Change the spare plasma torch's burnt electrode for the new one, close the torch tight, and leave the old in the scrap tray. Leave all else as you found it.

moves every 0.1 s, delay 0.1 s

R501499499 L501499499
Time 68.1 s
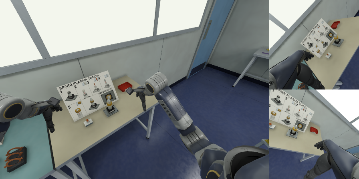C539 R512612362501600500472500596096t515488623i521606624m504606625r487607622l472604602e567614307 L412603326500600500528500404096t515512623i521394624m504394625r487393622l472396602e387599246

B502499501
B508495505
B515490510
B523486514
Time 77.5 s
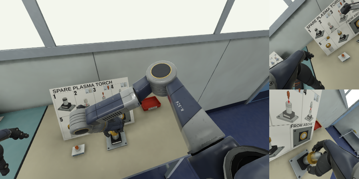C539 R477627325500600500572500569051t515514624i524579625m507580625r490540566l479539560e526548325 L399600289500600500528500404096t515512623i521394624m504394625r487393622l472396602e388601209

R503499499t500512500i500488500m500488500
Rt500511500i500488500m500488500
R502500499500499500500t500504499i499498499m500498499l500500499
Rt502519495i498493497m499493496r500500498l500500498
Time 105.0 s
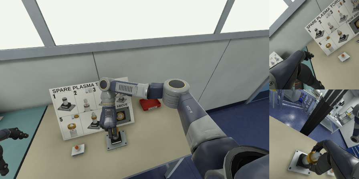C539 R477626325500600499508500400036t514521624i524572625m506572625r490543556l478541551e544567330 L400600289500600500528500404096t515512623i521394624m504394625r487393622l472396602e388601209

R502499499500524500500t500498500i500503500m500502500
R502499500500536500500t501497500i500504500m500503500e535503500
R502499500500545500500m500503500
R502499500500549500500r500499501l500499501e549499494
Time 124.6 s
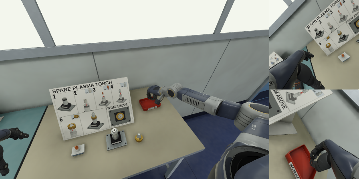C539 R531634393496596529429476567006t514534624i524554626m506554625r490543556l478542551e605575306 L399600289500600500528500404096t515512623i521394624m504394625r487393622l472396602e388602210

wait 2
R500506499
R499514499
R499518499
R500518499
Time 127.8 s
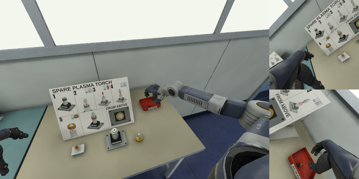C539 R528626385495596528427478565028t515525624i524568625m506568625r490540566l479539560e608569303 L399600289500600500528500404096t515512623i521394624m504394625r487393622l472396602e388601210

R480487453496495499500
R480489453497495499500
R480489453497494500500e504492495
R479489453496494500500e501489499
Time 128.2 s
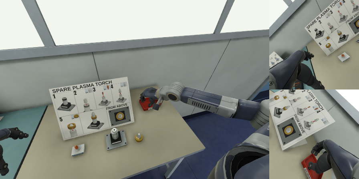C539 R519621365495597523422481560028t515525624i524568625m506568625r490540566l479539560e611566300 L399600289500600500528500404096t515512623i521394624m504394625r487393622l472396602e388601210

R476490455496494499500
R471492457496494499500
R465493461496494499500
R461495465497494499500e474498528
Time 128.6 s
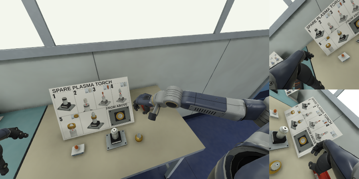C539 R508616345494598517417485554028t515525624i524568625m506568625r490540566l479539560e607564305 L399599289500600500528500404096t515512623i521394624m504394625r487393622l472396602e387601210

R458497470497494499500e468497532
R455498475497495499500e459499535
R452499478497495499500e455500534
R451500480497494499500
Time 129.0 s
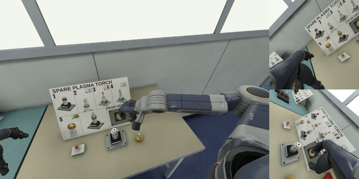C539 R488615333495599513412489547028t515525624i524568625m506568625r490540566l479539560e590563320 L399599289500600500528500404096t515512623i521394624m504394625r487393622l472396602e388601210

R452501482497495499500
R452502482497495499500e448501522
R451501482497495499500
R451500482497495499500
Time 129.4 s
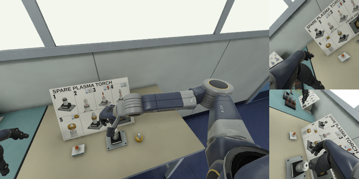C539 R464615324497600507408494539028t515525624i524568625m506568625r490540566l479539560e567563329 L399599289500600500528500404096t515512623i521394624m504394625r487393622l472396602e387600210

R452500482497495499500e447499507
R452501482498495499500
R452502482498495499500
R453504483498495499500e450503495
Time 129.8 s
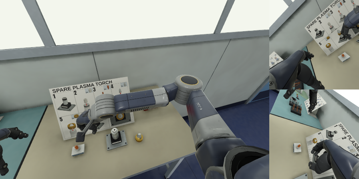C539 R445617317499600503406498533028t515525624i524568625m506568625r490540566l479539560e543565330 L399600289500600500528500404096t515512623i521394624m504394625r487393622l472396602e388601210

R461511485498496500500
R472522489499497500500
R485527494499498500500
R495524498
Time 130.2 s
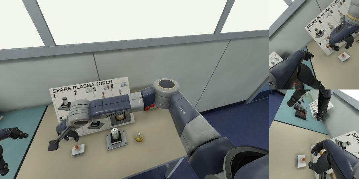C539 R430624311501600500404501528028t515526624i524568625m506568625r490540566l479539560e530569327 L400600289500600500528500404096t515512623i521394624m504394625r487393622l472396602e388601210

R501516500
hold
hold
hold
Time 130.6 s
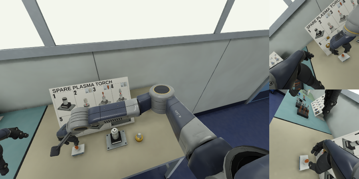C539 R429630311500600500404500527028t515526624i524568625m506568625r490540566l479539560e529572327 L400599289500600500528500404096t515512623i521394624m504394625r487393622l472396602e388601210

hold
hold
R502500500
hold
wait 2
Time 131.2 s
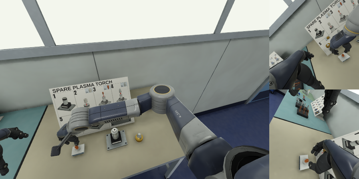C539 R429630311500600500404500528028t515526624i524568625m506568625r490540566l479539560e530572327 L400599289500600500528500404096t515512623i521394624m504394625r487393622l472396602e388601210

R503506499i500501500e500499500
R504514499t500505499i499499500m500498500r500500499l500500499
R503519499t500503500i500498500r499500500l500501500
R502520499t500502500i500499500m500499500r500501500
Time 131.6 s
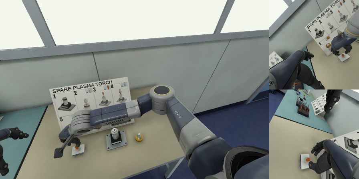C539 R430637311500600500404500527023t515529624i524567625m506567625r490540566l479539559e530574327 L400600289500600500528500404096t515512623i521394624m504394625r487393622l472396602e388601210

R501517499t500506499i500497500m500497499r500501498l500500499
R501513499t500499500i500501500m501500500r500500501l500499500
R501507499t500504499i499498500m500498500r500500499l500500499
Rt500499500i499500500m500501500r500500501l500500501
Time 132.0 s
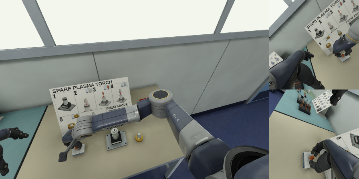C539 R430642311500600500404500527019t515531623i523566625m506565625r490541565l478539559e530578326 L400600289500600500528500404096t515512623i521394624m504394625r487393622l472396602e388601210

Rt500505499i500497499m500498499r500500499l501500499
Rt501509498i500495499m500496499r500500497l501500497
Rt500499501i501499501m500499501r500500501l500500501
Rt499498502i500499501m500498502l500500502
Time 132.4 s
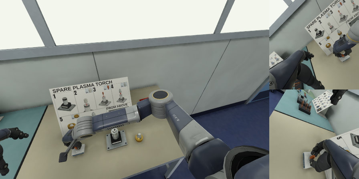C539 R430642311500600500404500527012t516536623i523563625m506563624r490540564l479539557e530578326 L400600289500600500528500404096t515512623i521394624m504394625r487393622l472396602e388601210

Rt499493502i500498501m500497501
Ri500495500m500495500
Ri500495500m500495500
Ri500494500m500495500
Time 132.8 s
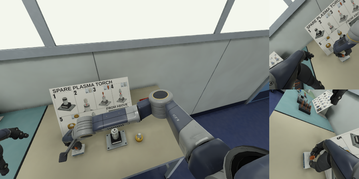C539 R430642311500600500404500527014t515529625i524559625m506558625r490540566l479539560e530578326 L400600289500600500528500404096t515512623i521394624m504394625r487393622l472396602e388601210

Ri500495500m500495500
Ri500494500m500495500
Rt500502500i500498500m500499500
Rt501507498i499497498m500498498r500500499l500500499
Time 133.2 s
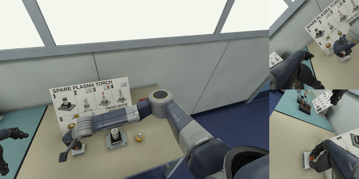C539 R430641311500600500404500527010t515529625i524555626m506554626r490540566l479539560e530578326 L400600289500600500528500404096t515512623i521394624m504394625r487393622l472396602e388601210

Rt501512497i499495497m500496497r500500497l500500497
Rt501514496i498493497m499494497l501500497
R501498499m499494497r500500497
R501492499t501507498i499495498m500496498r500500497l501501498
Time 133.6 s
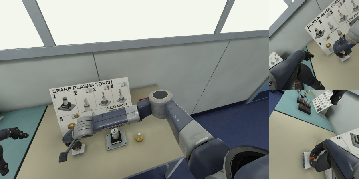C539 R430641311500600500404500528006t515534624i524555625m506554625r490540563l479539557e530578326 L400600289500600500528500404096t515512623i521394624m504394625r487393622l472396602e388601210

R501484500i499494498l501501498e500489502
R501475500r500500497l500500498
R502468499l500500498
R504459500r500501497l500500498
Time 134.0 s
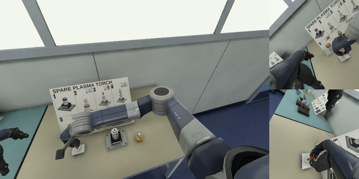C539 R430632311500600500404500528006t515533624i524555625m507554625r490540560l479540554e530573327 L400600289500600500528500404096t515512623i521394624m504394625r487393622l472396602e388602210

R508454501e506476504
R520457504t501508498r500501498l500501498e518476506
R532464508e530481507
R541476512t501509498m499496498r499501498e540490507
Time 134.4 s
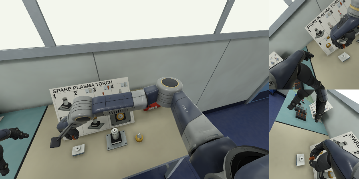C539 R438614313500600500404500528006t515533624i524555625m507554625r490541557l479541552e539563330 L400600289500600500528500404096t515512623i521394624m504394625r487393622l472396602e389602210

R547487513t501510497i498493497l500501499e545495503
R549495513t501512496m499495497r500501499e549500500
R549497513e551502497
R549497514t502512496i498491497m500494497r500501500e551503493
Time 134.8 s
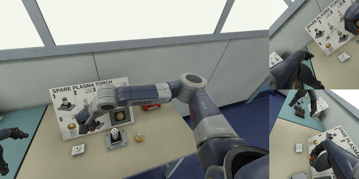C539 R461610320500600500404500528005t515534623i524555625m506553624r490542556l478542551e560562330 L399600289500600500528500404096t515512623i521394624m504394625r487393622l472396602e388602210

R548499513m500494498e550503489
R543505511500500500500e544505487
R534510509t501510497i498492497m500495498e535509487
R520513505t501509498i498493497m500496498
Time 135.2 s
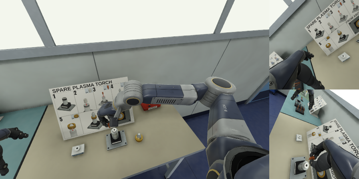C539 R476612325499600500404499528005t515533624i524554626m506553625r490543556l478542551e580564325 L399600289500600500528500404096t515512623i521394624m504394625r487393622l472396602e388601210

R507514502t501508498
R501509500i499494498
Rm500497499
hold
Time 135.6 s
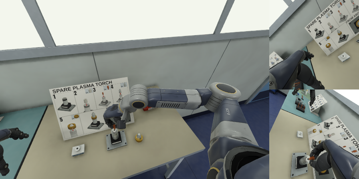C539 R478616325500600500404500528006t515533624i524554626m506553625r490543556l478542551e582567324 L399600289500600500528500404096t515512623i521394624m504394625r487393622l472396602e388602210

hold
R501500499
R499502499501500498500
R498503499502500497500
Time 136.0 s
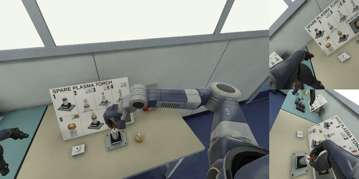C539 R477617325501600500404501528006t515533624i524554626m506553625r490543556l478542551e580567324 L399600289500600500528500404096t515512623i521394624m504394625r487393622l472396602e388602210

R498504499
R500504499501500498500
R501504499
R501504499500500500500
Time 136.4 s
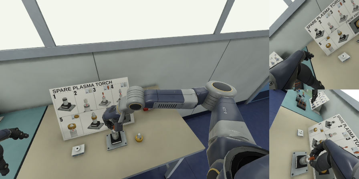C539 R477619325504600502404503528006t515533624i524554626m506553625r490543556l478542551e579567325 L399600289500600500528500404096t515512623i521394624m504394625r487393622l472396602e388602210

R501505499
R501505500
R501505500
R501504499
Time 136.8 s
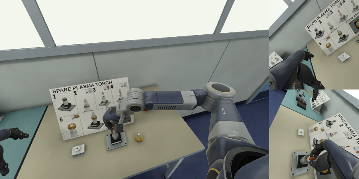C539 R477621325504600502404503528006t515533624i524554626m506553625r490543556l478542551e579568325 L399600289500600500528500404096t515512623i521394624m504394625r487393622l472396602e388602210

R501504499
R501504499
R501503499
hold
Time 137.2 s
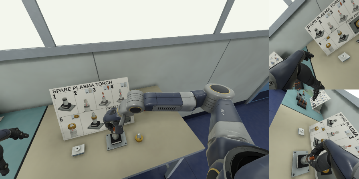C539 R477623325504600502404503528006t515533624i524554626m506553625r490543556l478542551e579570325 L399600289500600500528500404096t515512623i521394624m504394625r487393622l472396602e388602210

Rt502509498i498493498m500496498
Rt502511497i498492497m499495497
Rt501509498i498494498m499496498
Rt500503499i499498499m500499499
Rt500499500i500501500m501501501
Rt500498500i500502500m501503501
Rt500497500i500503500m500504500
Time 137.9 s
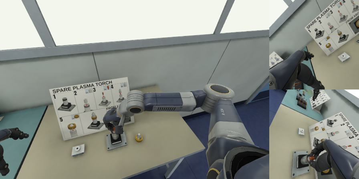C539 R477623325504600502404503528009t514532624i525556626m507554626r490543556l478542551e579570325 L399600289500600500528500404096t515512623i521394624m504394625r487393622l472396602e388602210

Rt500496500i500504500m500505500
Rt500488500i501516499m500516499r500498503l500499504
Rt501489500i500516499m500516500r500498506l500499503
Rt501494500i499512500r500498506l501498505
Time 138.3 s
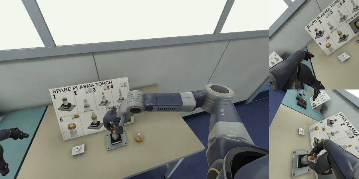C539 R477623325504600502404503528033t515521624i525569625m507569625r490541559l478541553e579570325 L399600289500600500528500404096t515512623i521394624m504394625r487393622l472396602e388602210

Ri499504500r500500502l500500503
Rr500500502l500500503
Rr500500502l500500502
hold
Rr500500502l501500501
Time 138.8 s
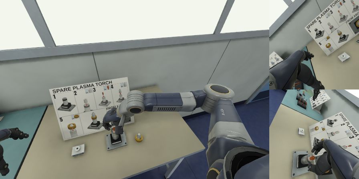C539 R477623325504600502404503528038t515520624i524573625m506573625r490541564l478540558e579570325 L399600289500600500528500404096t515512623i521394624m504394625r487393622l472396602e388602210

R501497499r500500502l501500501
R501490499
R501481499l500499501e501488501
R502474499500499500500e500483501
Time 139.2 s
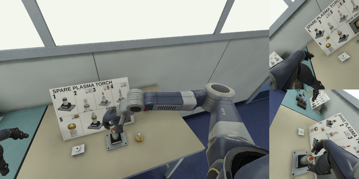C539 R477619325504600502404503528038t515520624i524573625m506573625r490541566l479540559e579567325 L399600289500600500528500404096t515512623i521394624m504394625r487393622l472396602e388602210

R506473499500496500500
R519481500500489501500
R532492502499482501500
R539500502499478501500
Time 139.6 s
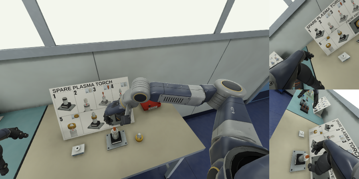C539 R485610326503600502401503512038t515520624i524573625m506573625r490541566l479539559e587566322 L399600289500600500528500404096t515512623i521394624m504394625r487393622l472396602e388601210

R540503502499476501500e528518480
R538505501499476501500e523518481
R536509501499477501500e518518483
R533519501499479500500
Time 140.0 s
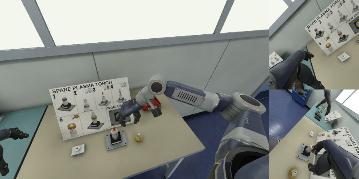C539 R501613327500600501403500476038t515520624i524573625m506573625r490541566l479539559e598574313 L399600289500600500528500404096t515512623i521394624m504394625r487393622l472396602e388602210

R527529501499483500500
R517535501500489500500
R509536500500495499500e501517493
R504529499e499511496
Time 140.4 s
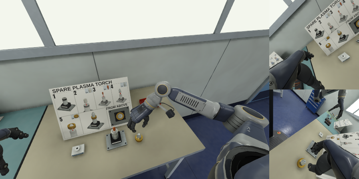C539 R509627327500600500409500460038t515520624i524573625m506573625r490541566l479539559e600584308 L399600289500600500528500404096t515512623i521394624m504394625r487393622l472396602e388601210

R501520499e499509497
R500510499e499505499
Re500501500
hold
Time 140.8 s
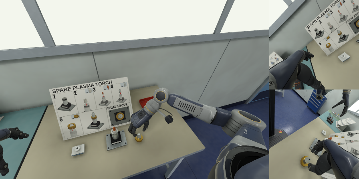C539 R509633327500600500409500460038t515520624i524573625m506573625r490541566l479539559e600586307 L399600289500600500528500404096t515512623i521394624m504394625r487393622l472396602e388601210

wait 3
R500499499
hold
hold
R500508500
R499516500t500504500i500498500m500498500
R499521500t500502500
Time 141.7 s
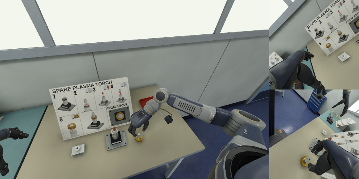C539 R509635327500600500409500460038t515520624i524573625m506573625r490541566l479539559e600588307 L399600289500600500528500404096t515512623i521394624m504394625r487393622l472396602e388601210

R500522500t500504500m500497500
R501519499t500499500i500501500m500499500e499507497
R501514499t500499500i500500501e499504498
R501508499m500501500e499503499
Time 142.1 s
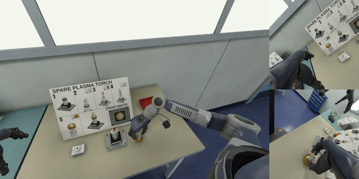C539 R509645327500600500409500459034t515523624i524572625m506571625r490541566l479539559e599592305 L399600289500600500528500404096t515512623i521394624m504394625r487393622l472396602e388602210

Ri500499500
hold
hold
Rt500508500i500490500m500491500
Rt500511500i500488500m500488500
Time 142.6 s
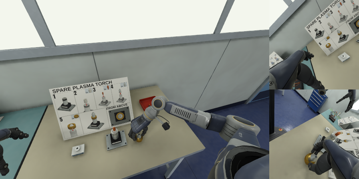C539 R509645327500600500409500460030t515524624i524569626m506569625r490541566l479539559e599592305 L399600289500600500528500404096t515512623i521394624m504394625r487393622l472396602e388602210

Rt500511500i500488500m500488500
Rt500500499i499497500m500499500
Rt501508498i498495498m500497498r500500499
Rt502518495i498492497m499494496r500500497l501500497
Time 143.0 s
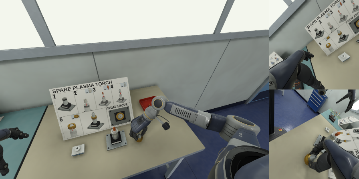C539 R509645327500600500409500459022t515526625i524562626m507563626r490541565l479539559e599592305 L399600289500600500528500404096t515512623i521394624m504394625r487393622l472396602e388602210

Rt502523493i498489496m499491496
Rm499491496r500500497
R500496499t502523493i498487496m500489496r500500497l501501497
R500489499500499500500t503522493
